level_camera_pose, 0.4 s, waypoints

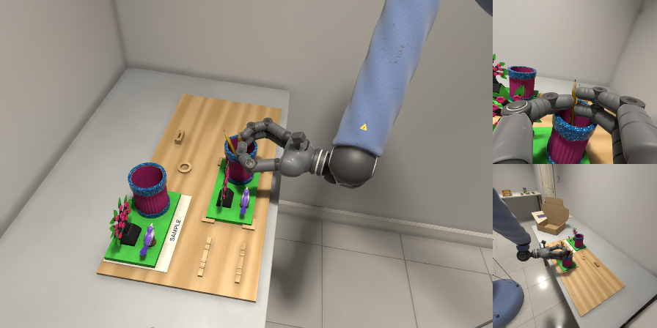R 28 560 605, -92 8 38, 36 -18 92, 1, tips 0 -13 159, 15 10 160, -15 10 160. Base. Camera 1469, 5 72 69, 100 -7 0
R507640401408508538536482592001t500500500i500500500m500500500 B500500500

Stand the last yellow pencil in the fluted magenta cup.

R511631399408508538536482592038t500479502i500522501m500522501
